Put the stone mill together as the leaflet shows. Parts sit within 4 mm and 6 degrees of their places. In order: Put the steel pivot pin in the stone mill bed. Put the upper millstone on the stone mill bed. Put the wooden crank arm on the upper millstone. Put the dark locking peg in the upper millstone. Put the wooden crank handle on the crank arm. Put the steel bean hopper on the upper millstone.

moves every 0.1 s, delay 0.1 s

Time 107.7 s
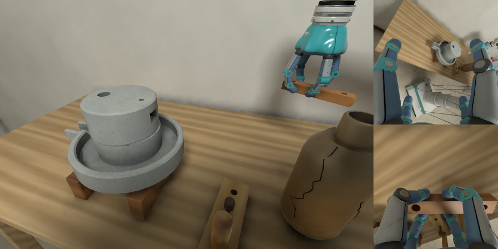C533 R566535346501600501493501400031t500479622i522500622m500522622r477500622e620476298 L356466272552557563533418546126t500573623i573500623m500427623r427500623e357477186 E482532

R499499501i472501484m499471482r530501482 L499499499
Ri472501484m499471482r530501482
Ri472501484m499471482r530501482
Ri472501484m499471482r530501482
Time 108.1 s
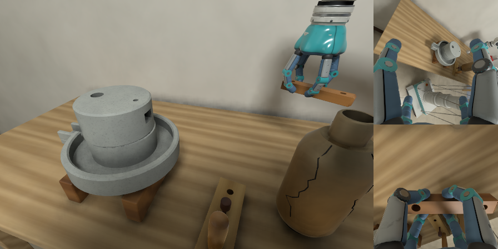C533 R566535346501600501493501400031t500479622i522500622m500522622r477500622e620476298 L355466272552557563533418547126t500573623i573500623m500427623r427500623e357477186 E482532

R499499500i472501484m499471482r530501482
Ri472501484m499471482r530501482
Ri472501484m499471482r530501482
Ri472501484m498471482r530501482
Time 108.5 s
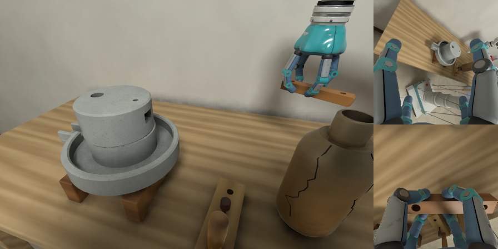C533 R566535346501600501493501400031t500479622i522500622m500522622r477500622e620476298 L355466272552557563533418547126t500573623i573500623m500427623r427500623e357477186 E482532

R500497500500502500500i472501484m498471482r530501482 B500500500
R499492500500506500500i472501484m498471482r530501482
R497488500500510500500i472501484m498471482r530501482
R495484499500514500500i472501484m498471482r530501482
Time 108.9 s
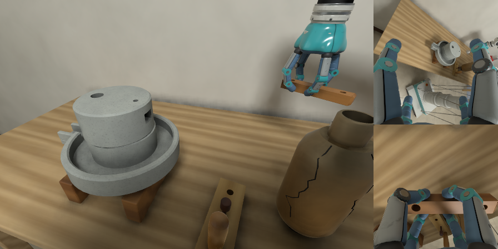C533 R566533346501600501489501401031t500479622i522500622m500522622r477500622e620476298 L355466272552557563533418547126t500573623i573500623m500427623r427500623e357477186 E482532

R493482499500517500500i472501484m498471482r530501482
R490481500500519500500i472501484m498471482r530501482
R487482499500519501500i472501484m498471482r530501482
R486483497500519501500i472501484m498471482r530501482
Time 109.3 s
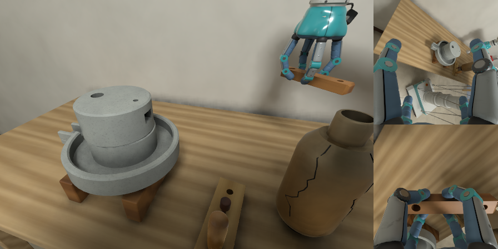C533 R562527346502600501466502406031t500479622i522500622m500522622r477500622e618474300 L355466272552557563533418546126t500573623i573500623m500427623r427500623e357477186 E482532

R485484495500519500500i472501484m498471482r530501482
R484486494500519500500i472501484m498471482r530501482
R483487492500519500500i472501484m498471482r530501482
R483489490500520500500i472501484m498471482r530501482
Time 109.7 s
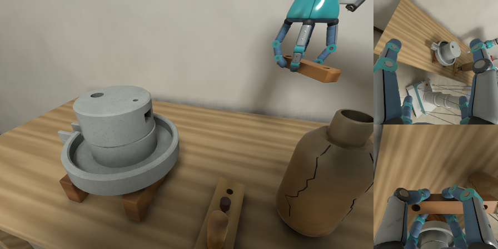C533 R556520345501600501441501419031t500479622i522500622m500522622r477500622e614473303 L355466272552557563533418546126t500573623i573500623m500427623r427500623e357477186 E482532

R483490488500520500500i472501484m498471482r530501482
R483492487500520501500i472501484m498471482r530501482
R483493487500520501500i472501484m498471482r530501482
R484495486500519500500i472501484m498471482r530501482
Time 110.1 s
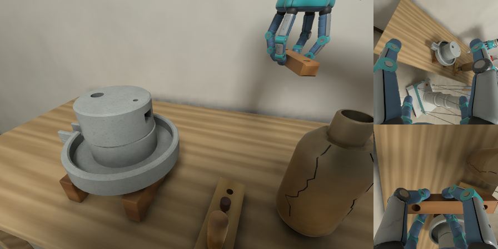C533 R548517340501600501420501440031t500479622i522500622m500522622r477500622e611472305 L355466272552557563533418547126t500573623i573500623m500427623r427500623e357477186 E482532

R484497485500519500500t500519490i472501485m498471483r530501482
R484498485500520501500i472501485m498471483r530501482
R484499485500520501500i472501484m498471482r530501482
R484501484500520500500i472501484m498471482r530501482
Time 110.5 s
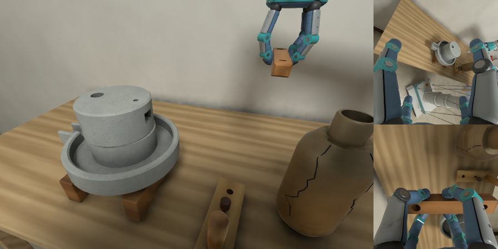C533 R541516335501600501406501466031t500479622i522500622m500522622r477500622e607473308 L355466272552557563533418547126t500573623i573500623m500427623r427500623e357477186 E482532

R484502485499520500500i472501484m498471482r530501482
R484503485499520500500i472501484m498471482r530501482
R485505485500519500500i472501484m498471482r530501482
R485506485500519500500i472501484m498471482r530501482
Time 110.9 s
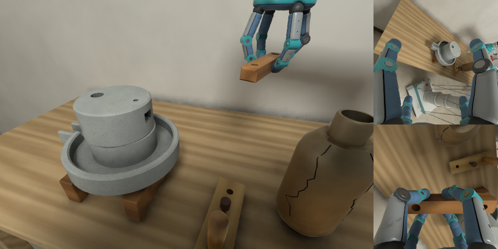C533 R534517328501600500400501495031t500479622i522500622m500522622r477500622e602475310 L355466272552557563533418547126t500573623i573500623m500427623r427500623e357477186 E482532

R484507487500520501500i472501484m498471482r530501482
R484508488500520501500i472501484m498471482r530501482
R484509488500520500500i472501484m498471482r530501482
R484510489500519500500i472501484m498471482r530501482
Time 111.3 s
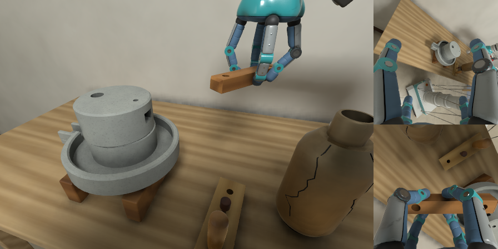C533 R527520323500600501403500524031t500479622i522500622m500522622r477500622e597478312 L355466272552557563533418547126t500573623i573500623m500427623r427500623e357477186 E482532

R484511491500519501500i472501484m498471482r530501482
R484512492500520501500i472501484m498471482r530501482
R484513493500520500500i472501484m497471482r530501482
R484513495500520500500i472501484m497471482r530501482
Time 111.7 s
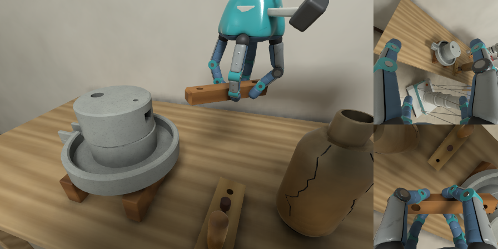C533 R520526319500600501414500550031t500479622i522500622m500522622r477500622e591483314 L355466272552557563533418547126t500573623i573500623m500427623r427500623e357477186 E482532

R484513497500519501500i472501484m497471482r530501482
R484514498500519501500i472501484m497471482r530501482
R484514499500519500500i472501484m497471482r530501482
R485512501500518500500i472501484m497471482r530501482e486507501
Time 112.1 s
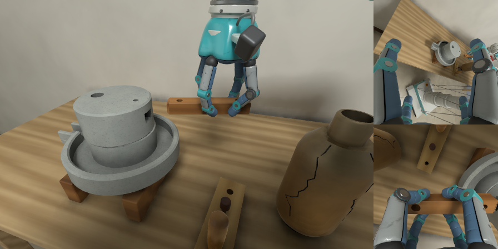C533 R513532318500600500432500573031t500479622i522500622m500522622r477500622e584488314 L355466272552557563533418547126t500573623i573500623m500427623r427500623e357477186 E482532

R488510501500515500500i472501484m497471482r530501482
R491508501500512501500i472501484m497471482r530501482
R494506501500508501500i472501484m497471482r530501482
R497502500500504500500i472501484m497471482r530501482
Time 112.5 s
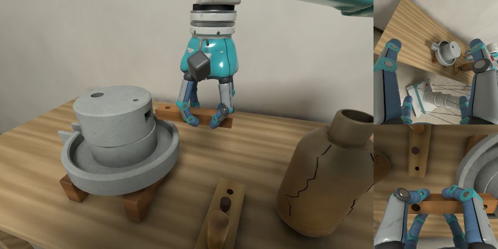C533 R507537318500600500450500587031t500479622i522500622m500522622r477500622e579491314 L355466272552557563533418547126t500573623i573500623m500427623r427500623e357477186 E482532

Ri472501484m497471482r530501482
Ri472501484m497471482r530501482
Ri472501484m497471482r530501482
Ri472501484m497471482r530501482
Ri472501484m497471482r530501482
R498502498500499500500i472501484m497471482r530501482
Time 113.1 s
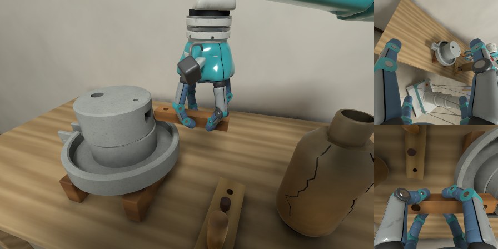C533 R506538318500600500453500588031t500479622i522500622m500522622r477500622e578491314 L355466272552557563533418547126t500573623i573500623m500427623r427500623e357477186 E482532

R494505497i472501484m497471482r530501482
R490504499500499501500i472501484m497471482r530501482
R488500502i472501484m497471482r530501482
R488498503i472501484m497471482r530501482
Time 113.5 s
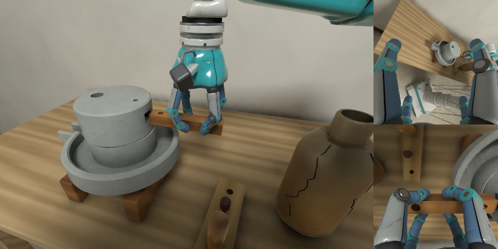C533 R503540318499600500452500588031t500479622i522500622m500522622r477500622e576492314 L355466272552557563533418547126t500573623i573500623m500427623r427500623e357477186 E482532

R488499503i472501484m497471482r530501482
R487498503i472501484m497471482r530501482
R487498503i472501484m497471482r530501482
R488499503i472501484m497471482r530501482
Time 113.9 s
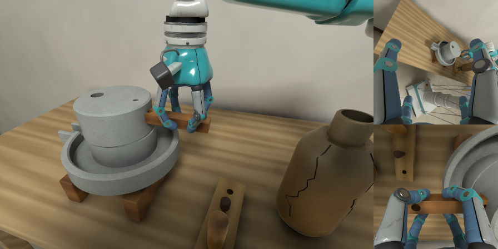C533 R498540320499600500452500588031t500479622i522500622m500522622r477500622e571492315 L355466272552557563533418547126t500573623i573500623m500427623r427500623e357477186 E482532

R488499503500500500500i472501484m497471482r530501482
R489498503i472501484m497471482r530501482
R492498502500499500500i472501484m497471482r530501482
R496499501i472501484m497471482r530501482
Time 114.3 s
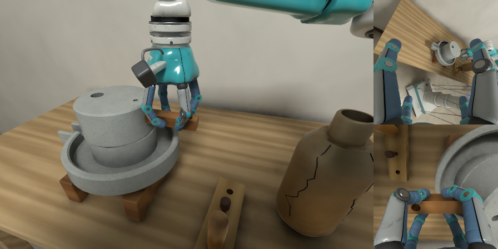C533 R493540322500600500452500588031t500479622i522500622m500522622r477500622e565492315 L355466272552557563533418547126t500573623i573500623m500427623r427500623e357477186 E482532

Ri472501484m497471482r530501481
Ri472501484m497471482r531501481
Ri472502484m497471482r531501481
Ri472502484m497471482r530501481
R499498499500501500500i472502484m497471482r530501481
Ri473502484m497471482r531501481
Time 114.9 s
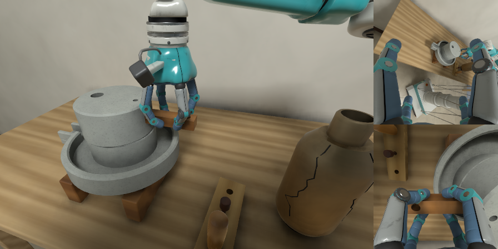C533 R493540322500600500452500587031t500479622i522500622m500522622r477500622e564492315 L355466272552557563533418547126t500573623i573500623m500427623r427500623e357477186 E482532

R499499499500501500500i473502484m497471482r531501481
Ri473502484m497471482r531501481
Ri473502484m497471482r531501481
Ri473502484m497471482r531501481
Rt500516493i477501489m498476487r526501487
Rt500506498i491501497m499490496r511501496
R499498500t500499500i501500500m500501500r499500500
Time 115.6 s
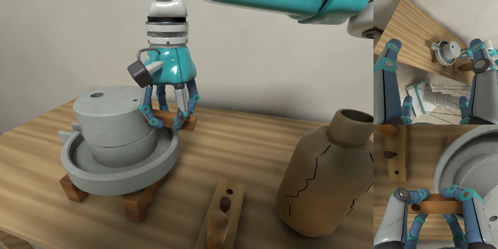C533 R492540322500600500453500588031t500479622i522500622m500522622r477500622e564492315 L355466272552557563533418546126t500573623i573500623m500427623r427500623e357477186 E482532

Rt500498500i502500500m500502500r498500500
Rt500497500i503500500m500503500r497500500
hold
R500498499
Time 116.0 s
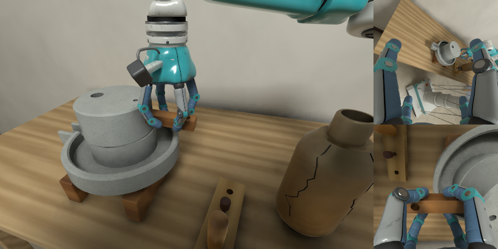C533 R492540322500600500453500588037t500475623i525500623m500525622r474500623e564492315 L355466272552557563533418547126t500573623i573500623m500427623r427500623e357477186 E482532

Rt500500499
hold
hold
R501497499
R501489499
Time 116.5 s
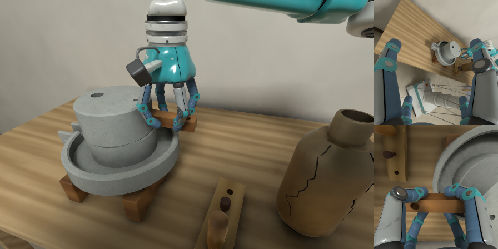C533 R492540322500600500453500588039t500474622i526500623m500526622r473500623e564492315 L355466272552557563533418547126t500573623i573500623m500427623r427500623e357477186 E482532

R500479499
R500471498502500502500
R502467496504499503500t500499501i501500500m500501500
R507470485507499505500t500498501r499500500
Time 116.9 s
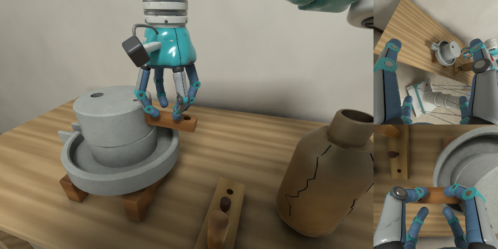C533 R492532321499600501453498588039t500474622i526500623m500526622r473500623e564488316 L355466272552557563533418547126t500573623i573500623m500427623r427500623e357477186 E482532

R512479471509499507500i502500500m500502500
R519496464508498507500t500498500
R525512464506498506500r499500500
R530523468503498503500t500499500m500501500
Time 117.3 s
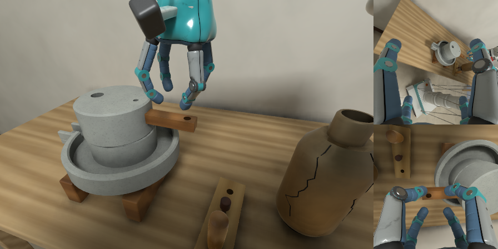C533 R497524312490599512451484586042t500473623i528500623m500528622r472500623e572487316 L355466272552557563533418546126t500573623i573500623m500427623r427500623e357477186 E482532

R533527474501498500500
R531532482498499496500e528514491
R527536489495499494500
R520538495493498493500
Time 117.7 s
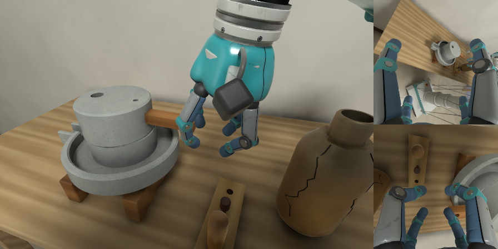C533 R510536300489598514450482584044t500472623i528500623m500528622r472500623e584494312 L355466272552557563533418546126t500573623i573500623m500427623r427500623e357477186 E482532

R512537499492498493500
R505532500493499494500
R501524500494499496500
R500513500
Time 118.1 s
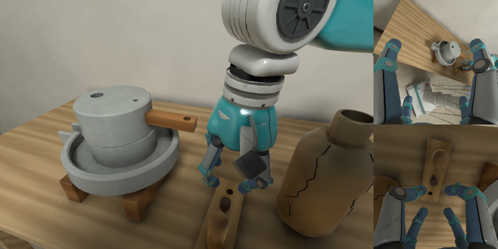C533 R516552299498600503446496584044t500472623i528500623m500529622r472500623e588501309 L355466272552557563533418547126t500573623i573500623m500427623r427500623e357477186 E482532

R501504499499500499500
hold
hold
hold
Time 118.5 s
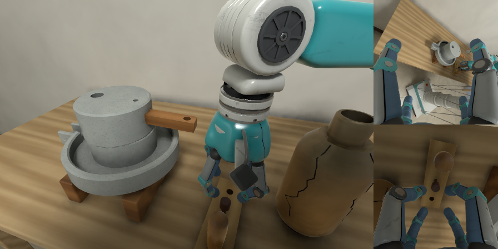C533 R516556299500600500446500584044t500472623i528500623m500529622r472500623e588502308 L355466272552557563533418547126t500573623i573500623m500427623r427500623e357477186 E482532

hold
R500498500
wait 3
R499511497t500504500i496500500m500497500r504500500
R499523496
R499524496t500504500r504500500
